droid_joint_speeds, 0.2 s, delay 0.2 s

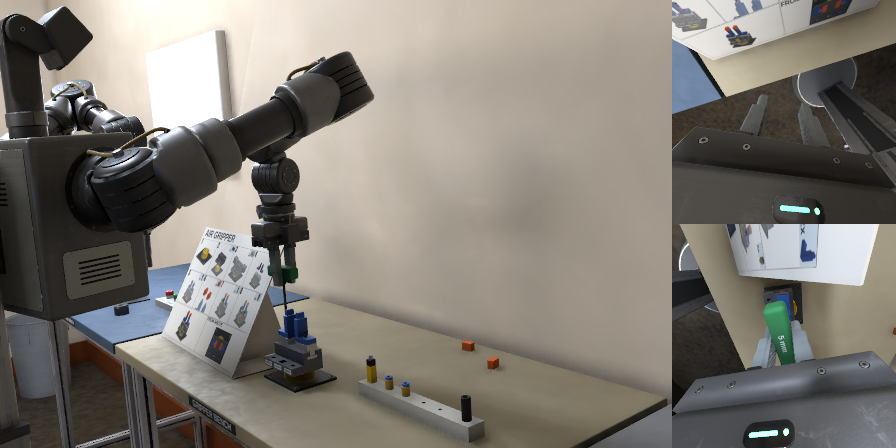R joints 114 22 -113 117 -68 13 102, 462 -156 204, 0 0 -100, 99 -15 0, 21. L joints 120 27 -110 139 -66 13 155, 369 183 227, 0 0 -100, -71 -70 0, 44. Torso joints 765. Base. Camera -523 -1140 500, 76 64 -14, 64 -77 -7

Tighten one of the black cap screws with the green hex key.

[-0.05, 0.03, 0.08, 0.02, -0.05, -0.03, 1.95, 1.00, 0.00, 0.00, 0.00, 0.00, 0.00, 0.00, 0.00, 0.60, 0.000, 0.000, 0.000, 0.00]
